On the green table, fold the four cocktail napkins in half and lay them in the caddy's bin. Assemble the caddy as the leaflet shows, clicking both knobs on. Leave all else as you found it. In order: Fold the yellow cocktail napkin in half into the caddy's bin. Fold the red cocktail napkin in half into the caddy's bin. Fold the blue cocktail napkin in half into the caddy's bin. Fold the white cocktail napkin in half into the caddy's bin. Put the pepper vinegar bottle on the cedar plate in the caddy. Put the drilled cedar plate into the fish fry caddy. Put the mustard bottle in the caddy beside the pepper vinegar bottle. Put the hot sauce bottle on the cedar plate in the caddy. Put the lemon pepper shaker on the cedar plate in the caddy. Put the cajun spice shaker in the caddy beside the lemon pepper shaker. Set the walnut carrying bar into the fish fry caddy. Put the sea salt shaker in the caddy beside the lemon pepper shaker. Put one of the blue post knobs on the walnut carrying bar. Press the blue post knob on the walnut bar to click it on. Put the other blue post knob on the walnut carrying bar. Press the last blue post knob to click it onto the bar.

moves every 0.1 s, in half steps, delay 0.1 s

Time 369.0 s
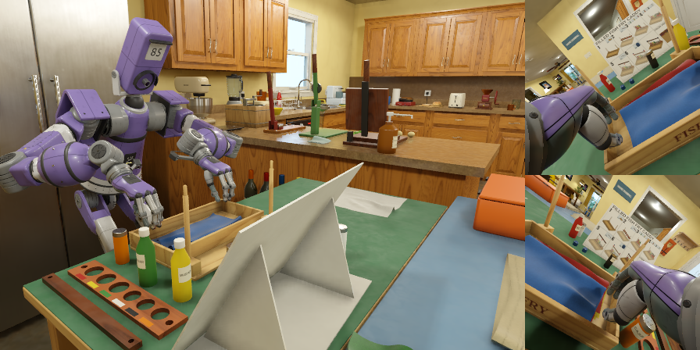C515 R430586455521596483576473441026t515527624i523567625m506568625r490540566e327561485 L470585507521596483424527559026t515474625i523433625m506432625r490459566e468560599

R490466516507500507500 L490468510507500507500
R489468517506500508500 L487470510506500506500
R489474520504500507500 L485474510504500507500
R489478520504502504500 L482478513503500506500
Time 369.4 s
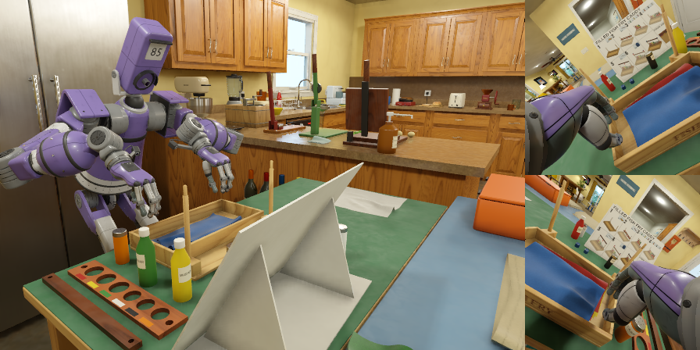C515 R427579459516598487577479440026t515527624i523567625m506568625r490540566e328559484 L467579509516598487423521560026t515474625i523433625m506432625r490459566e469557598

R487482521504502504500 L482482513504500504500
R487486521503500506500 L482486513504502504500
R489488520503500506500 L483488511504502504500
R490490518504500504500 L485490510
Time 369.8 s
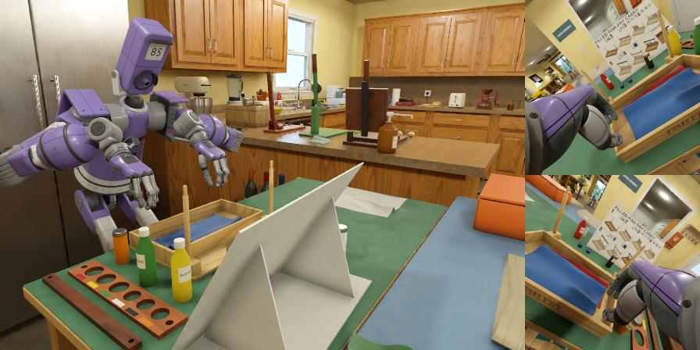C515 R425576464513599489578483439026t515527624i523567625m506568625r490540566e327557483 L463576512513599490423517561026t515474625i523433625m506432625r490459566e469556598

R492492517 L484492507503500503500
R494494514503500503500 L486494506503500503500
R496496513 L489496506
R497498509 L493496504501500501500
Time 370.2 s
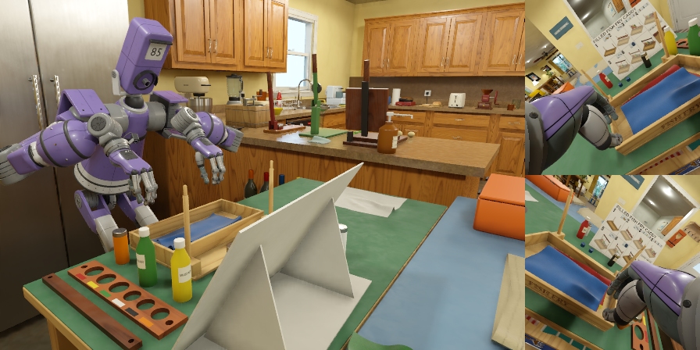C515 R423575467511599491578486439026t515527624i523567625m506568625r490540566e327556483 L460575513512599491423515562026t515474625i523433625m506432625r490459566e469556597

hold
hold
hold
B502502503
B507508510
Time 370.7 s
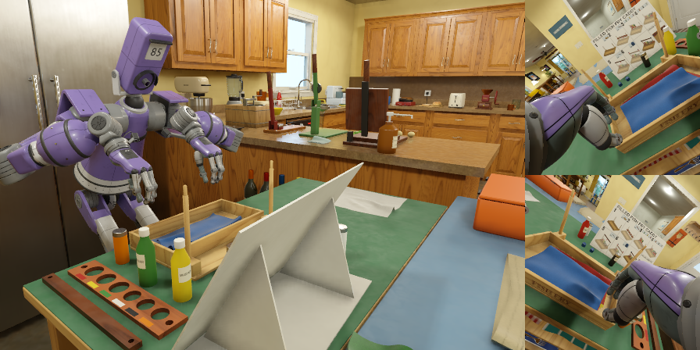C515 R423575467511599491578486439026t515527624i523567625m506568625r490540566e328556483 L460575514511599491422514562026t515474625i523433625m506432625r490459566e469555597

B514516520
B521524531
B526530538
B529534543
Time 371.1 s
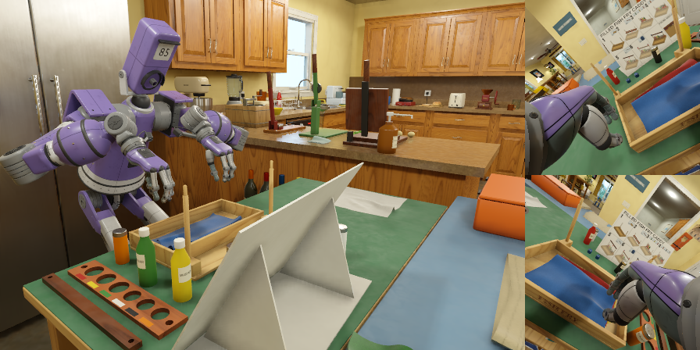C515 R441575473512599492582486444026t515527624i523567625m506568625r490540566e349556484 L475575522512599492419514556026t515474625i523433625m506432625r490459566e481555608

B530534543
B527531540
B523527534
B518520526
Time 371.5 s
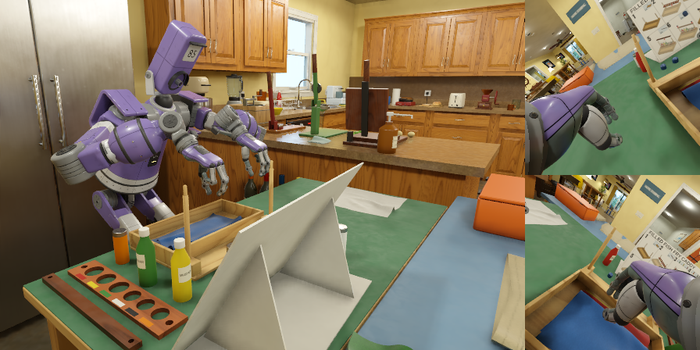C515 R474575488512599494588486454026t515527624i523567625m506568625r490540566e380556487 L502575541512599494412514546026t515474625i523433625m506432625r490459566e497556626

L497500500 B511511515
hold
hold
hold
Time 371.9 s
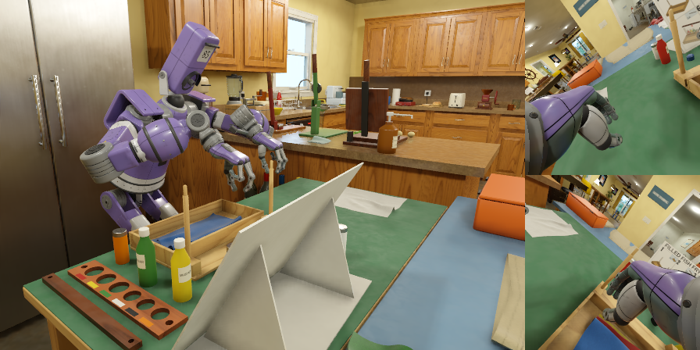C515 R485575494513599494589486458026t515527624i523567625m506568625r490540566e387556488 L510575547512599494411514543026t515474625i523433625m506432625r490459566e500556630

hold
hold
hold
hold
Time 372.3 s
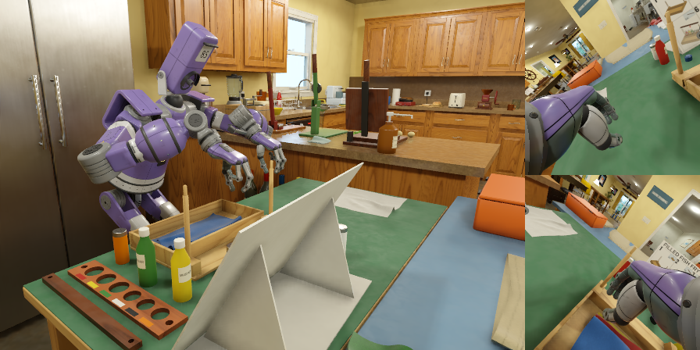C515 R484575494513599494589486457026t515527624i523567625m506568625r490540566e387556488 L510575547513599494411514543026t515474625i523433625m506432625r490459566e500556630

R506500514t500497500i500503500m500502500 L506500514t500502500i500498500m500499500
R513500530501502501500t500492500i500508500m500508500 L514500528501502501500t500507500i500493500m500493500
R519500541t500486500i500513500m500513500 L520500539t500513500i500487500m500488500
R520500545500504503500t500483500i500516500m500516500 L523500542501504504500t500517500i500484500m500484500
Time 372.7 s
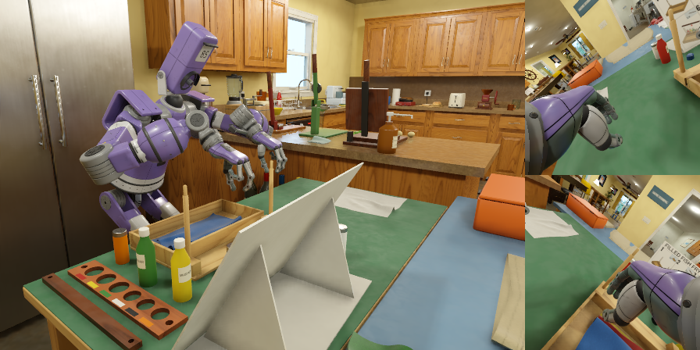C515 R486575497512599494589486457035t515522624i523572626m506572625r490540566e391558489 L512575551512599494411513544034t515478625i523428625m506428625r490459566e501556635

R522502549501504504500t500482500i500517500m500517500 L523502545t500518500i500483500m500482500
R526502554501504504500t500482500i500518500m500518500 L527502549501504504500t500518500i500483500m500482500
R530502558501504504500t500484500i500516500m500518500 L533502555501504504500t501516500i500486501m500482500
R536502563501504504500t500485498i500514498m500515500 L540504559503504503500t500515498i500487500m500485500e505494564
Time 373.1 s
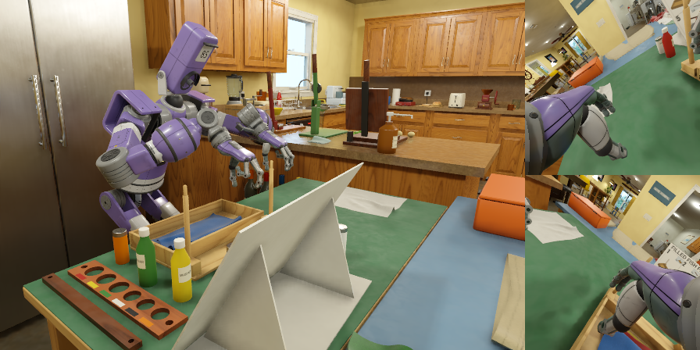C515 R490575508510599495588489454080t515500624i523595626m506594625r490540566e403561492 L517575561510599495412511546078t515500625i523406626m507406626r490459566e502557646

R542504569503504506500 L546504562504504504500e502492569
R547506575503506506500t500495499 L551506565503506506500i500495498e498494568
R556506575504506504500 L558506563501506507500e495496568
R561508575503506506500 L565508562503506506500
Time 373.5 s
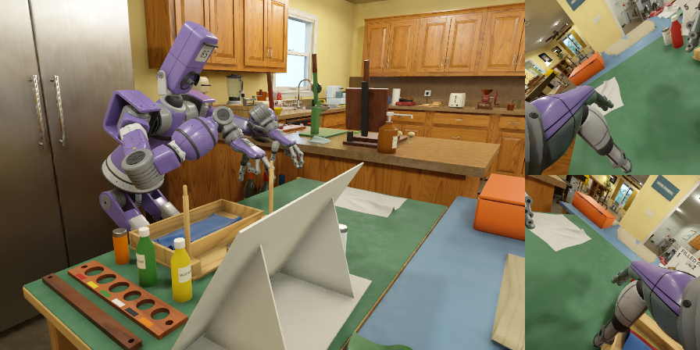C515 R499576522506600497587493451096t515488623i523601626m506606625r490540566e420563499 L526576573506600497413507550096t515512623i523398626m507394626r490459566e502556660

R570508572503506506500 L577508559503506506500
R577510570501506504500e585490562 L582512556503506506500
R580516567503506503500e577488565 L585518550503506506500
R581522566503506503500e571488570 L589522546503506503500
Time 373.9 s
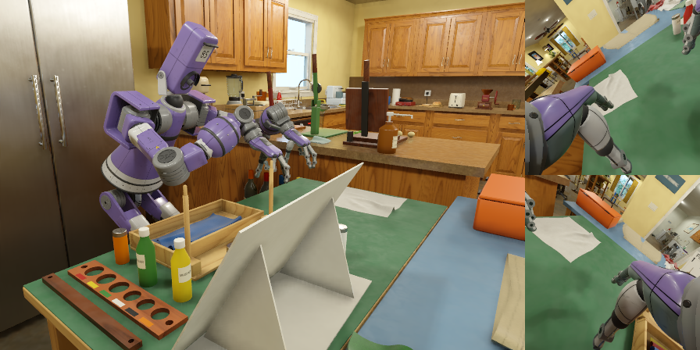C515 R514578537502600498585498447096t515488623i523601626m506606625r490540566e438562512 L542578585502600499416502553096t515512623i523399626m507394626r490459566e501555668

R582528562503508503500 L589528543503506503500
R582532559503506503500 L588532542503506503500
R577534553503506503500 L581534535503506503500
R571532545503506503500 L574530528501506501500
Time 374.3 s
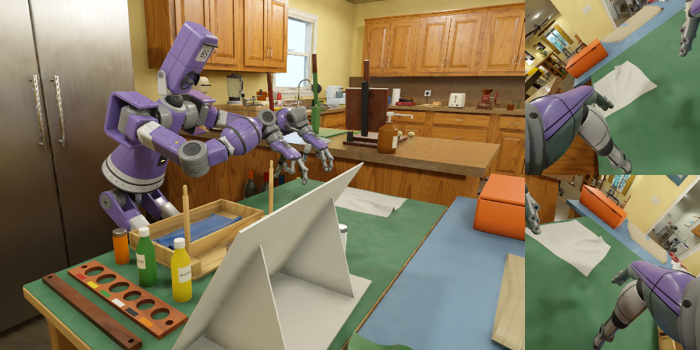C515 R531584550498600501582502443096t515488623i523601626m506606625r490540566e451559528 L561584594498600501418498557096t515512623i523399626m507394626r490459566e501554668

R567532538 L568530522501504501500
R564532532503504500500e536472563 L565530517501504501500
R561530521503504500500e533458558 L559528508503504503500
R557530511503506500500e529452559 L552528501503504503500
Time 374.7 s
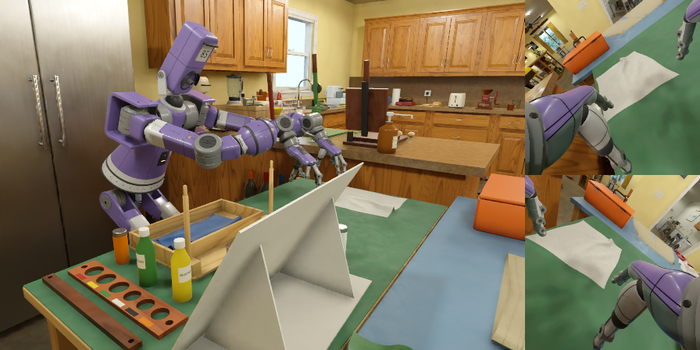C515 R544590558496600503580505440096t515488623i523601626m506606625r490540566e459553543 L574591599496600502420495560096t515512623i523399626m507394626r490459566e503553660

R542530503e522466549 L537528497
R527532498501502499500e513482535 L521532496501502499500
R514534494e507494521 L511534494501502499500
R508534494e503500511 L507534496
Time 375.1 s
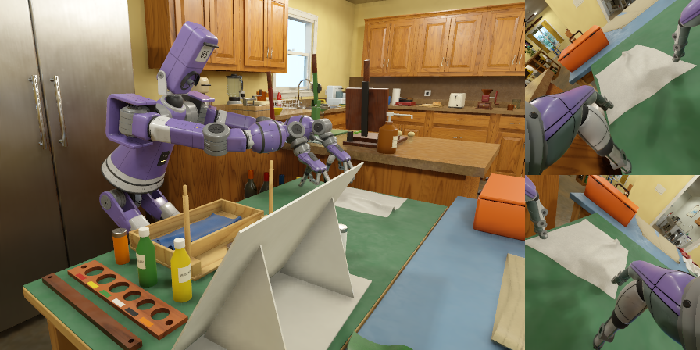C515 R552597559495600504578506438096t515488623i523601626m506606625r490540566e462548551 L581597598495600504422494562096t515512623i523399626m507394626r490459566e503553652

R504524496 L503524497
R501510499500502500500
hold
R500500500500500500500
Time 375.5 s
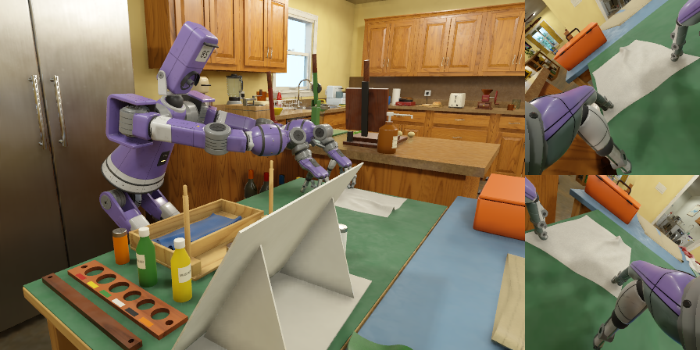C515 R552601558495600504578506438096t515488623i523601626m506606625r490540566e462548552 L582601598495600504422494562096t515512623i523399626m507394626r490459566e503554651

hold
hold
hold
L499500499
hold
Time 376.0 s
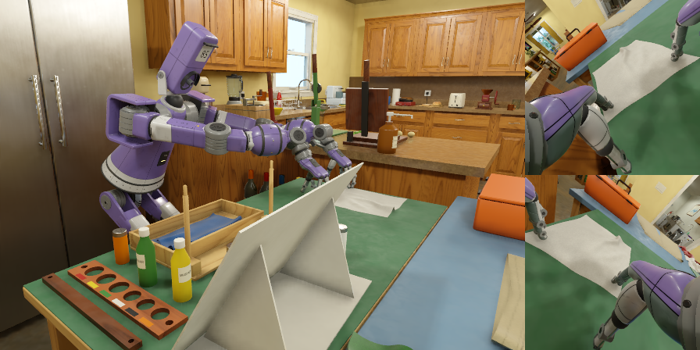C515 R552601558495600504578506438096t515488623i523601626m506606625r490540566e462548552 L582601598495600504422494562096t515512623i523399626m507394626r490459566e503554651

hold
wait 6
L500502500
R500504500 L500504500
R499506501 L500506500
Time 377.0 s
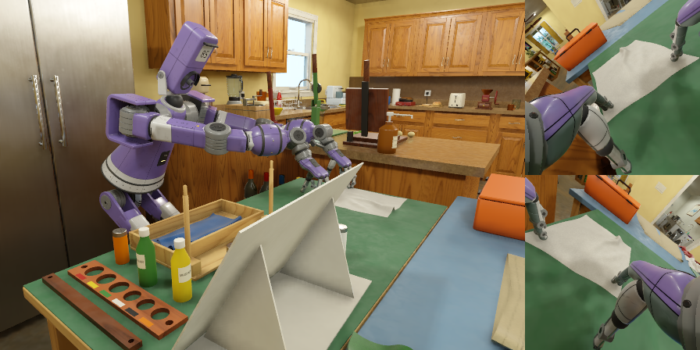C515 R552601558495600504578506438096t515488623i523601626m506606625r490540566e462548552 L582601598495600504422494562096t515512623i523399626m507394626r490459566e503554651

R499506501 L500506500
R500506500 L500506500
R500508500 L500508500m500499500
hold
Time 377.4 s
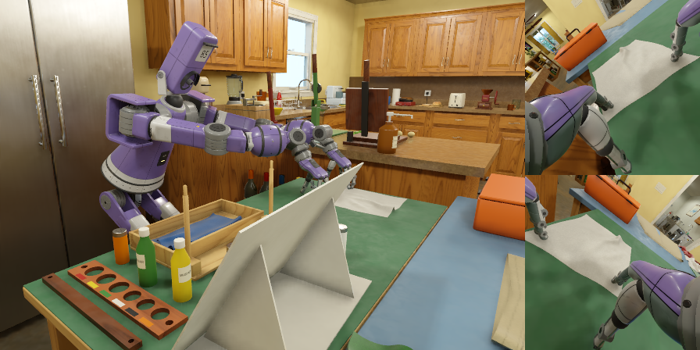C515 R552602558496600503578505438096t515488623i523601626m506607625r490540566e462549552 L582601598496600504422495562096t515512623i523398626m506394625r490459566e503555651

hold
R497506500 L499508501
R494508503 L493508504
R492506506 L490506507m500499500
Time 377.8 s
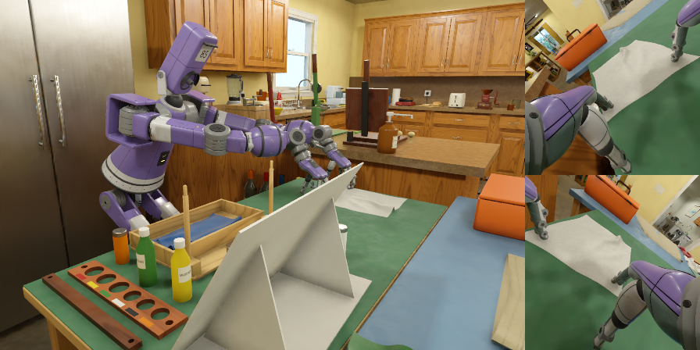C515 R552602558496600503578505438096t515488623i523601626m506608625r490540566e461549551 L581602598496600503422495562096t515512623i523398626m506393625r490459566e503555652

R487506510i501505498m500498501 L489506509
R483506511i501505498m500496501 L485506510
R480506511i501505498m500494502 L482506513i501496498m500504501
R477506514i501505498m500492502 L480506514i501495498m500505501
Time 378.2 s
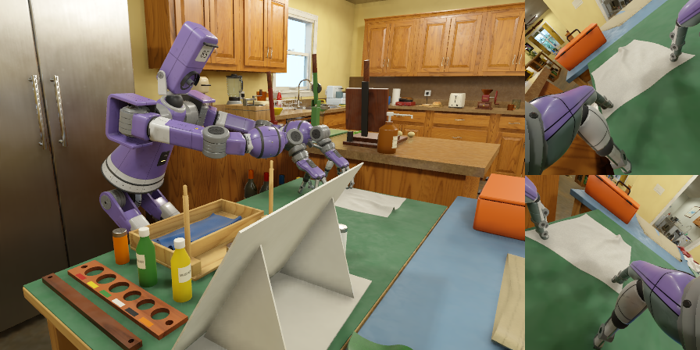C515 R549602560497600503578504438096t515488623i524603625m507611624r490540566e460551547 L579602600496600503422495562096t515512623i523398625m506389624r490459566e502557657

R479506516i500505498m500491502 L479506516m500506501
R477506517i500506498m499490502 L479506516i500494498m500507502
R475506517i500503499m499489502 L477506517m500508502
R473506519i500501499m499488502 L475506517i500498499m500508502
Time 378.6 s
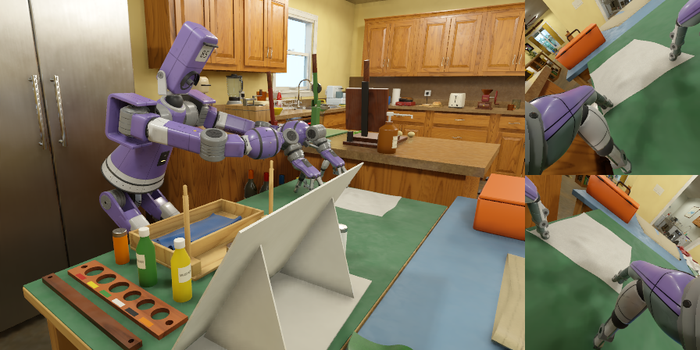C515 R545602563497600503578504438096t515488623i524607624m506610624r490540566e459553543 L575602602497600503422495562096t515512623i524393624m506390624r490459566e501559663

R473506519i500499500 L475508517m500509502
R473506519i500499500m500488502 L476508519m501509502
R475506520 L476508519m501510502
R473506519 L475508520
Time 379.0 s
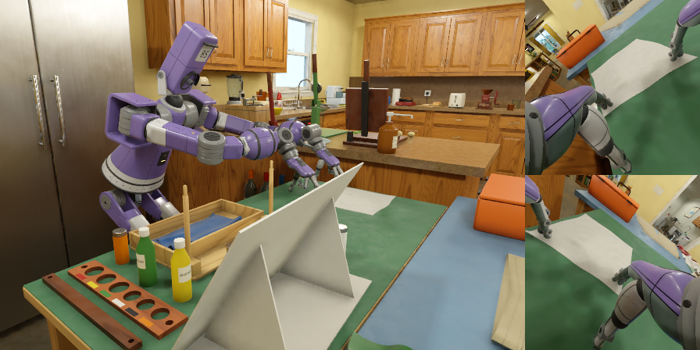C515 R540602566497600503578504438096t515488623i524606624m506607625r490540566e457555541 L570602605497600503422496562096t515512623i524394624m507391625r490459566e499560670

R473506519 L473508519m500510502
R475506517m499490502 L475508517m500511501
R476506519 L476508519
R476506519 L476508519m499510501
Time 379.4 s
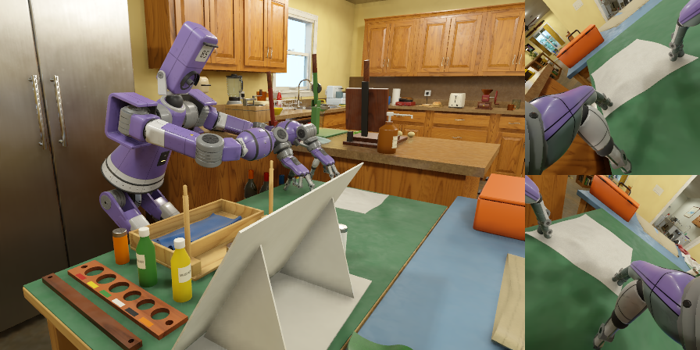C515 R536602570497600503578504438096t515488623i524606624m506606625r490540566e456557539 L566602608497600503422496562096t515512623i524394624m507394625r490459566e497561676

R475506517 L476508519m499509502
R475506517 L477508517
R479506516 L479508516
R480506514m500492501 L480508514m500508502
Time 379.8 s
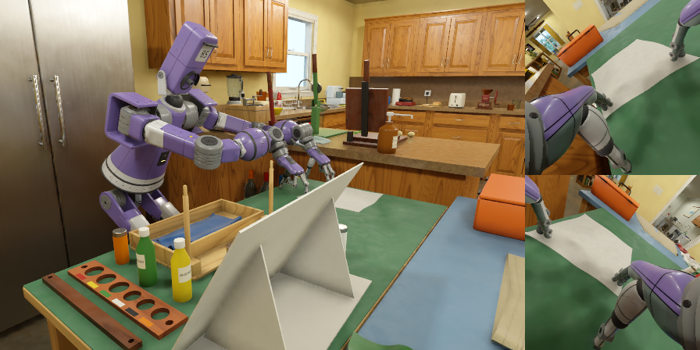C515 R531601572497600503578504438096t515488623i524606624m506605626r490540566e456558538 L562602611497600503422496562096t515512623i524394624m506394625r490459566e495561681

R480506514 L480508514
R482506513m500493501 L482508513
R486506511 L486508511
R489506509 L490508507
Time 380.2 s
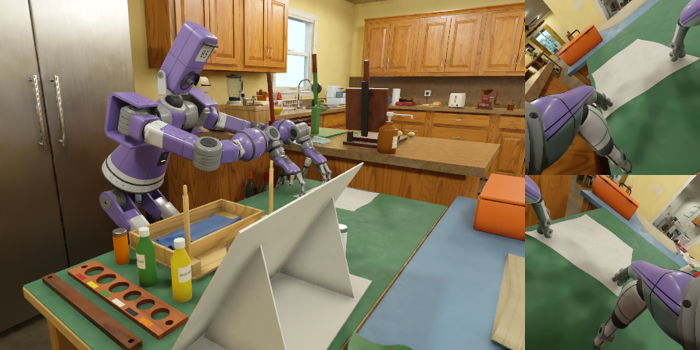C515 R528601575497600503578504438096t515488623i524606624m506605626r490540566e455559537 L559602613497600503422496562096t515512623i524394624m506393626r490459566e493561684

Rm500494501 Lm500509501
L496508504
Rm500495501
hold
hold
Rm500495501 Lm500507501
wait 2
Rm500496501
Lm501506501
hold
Rm500496501
Lm500506501
